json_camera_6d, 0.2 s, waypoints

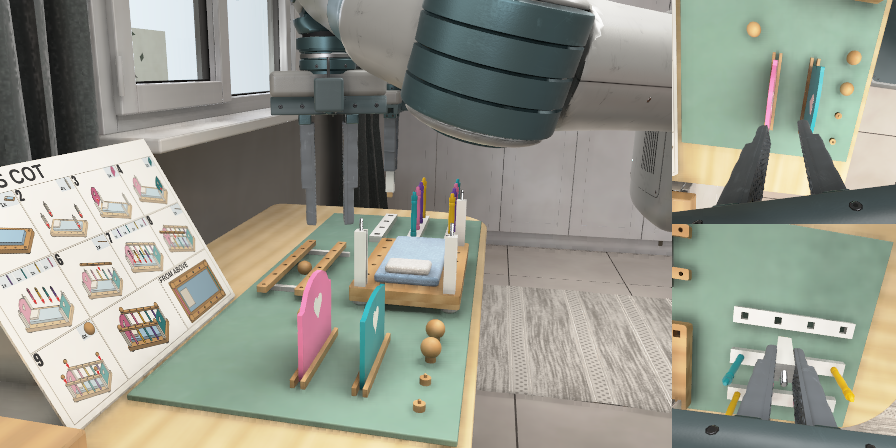R 124 -133 1378, 0 97 25, 25 -24 94, 17. L -7 -13 731, 1 97 24, 100 -2 3, 32. Base. Camera 374, 0 -97 -24
{"right": {"position": [0.124, -0.133, 1.378], "rotation": [-0.969, -0.060, 0.241, 0.248, -0.243, 0.938], "gripper": 0.017}, "left": {"position": [-0.007, -0.013, 0.731], "rotation": [-0.032, -0.242, 0.970, 0.999, -0.021, 0.028], "gripper": 0.032}, "base": [0.000, 0.000, 0.000]}

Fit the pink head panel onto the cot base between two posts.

{"right": {"position": [0.116, -0.122, 1.289], "rotation": [-0.969, -0.055, 0.241, 0.248, -0.235, 0.940], "gripper": 0.000}, "left": {"position": [-0.024, 0.026, 0.758], "rotation": [0.245, -0.243, 0.939, 0.970, 0.055, -0.239], "gripper": 0.032}, "base": [0.000, 0.000, 0.000]}
